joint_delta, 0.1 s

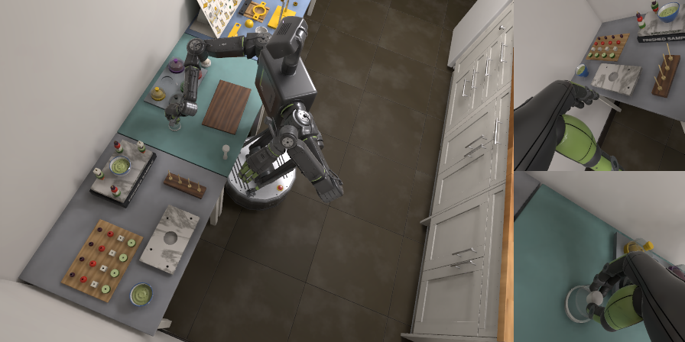R joints 78 22 -99 90 49 -99 126, 521 -132 56, -1 0 -100, 58 -82 -1, 14, tips 16 31 124, 24 61 125, 6 61 125, -10 41 64, -21 39 58. L joints 109 93 -57 133 -83 105 -131, 293 369 386, 0 -1 -100, -98 -19 0, 96, tips 15 12 123, 21 -106 124, 4 -106 125, -13 -107 122, -28 -104 102. Torso joints 430. Base. Camera 605 849 1593, -24 -35 -91, -94 32 12

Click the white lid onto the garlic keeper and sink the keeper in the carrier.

R501502501504501497500486t502520493i498491497m499491496r500500497l501500497 B500500500
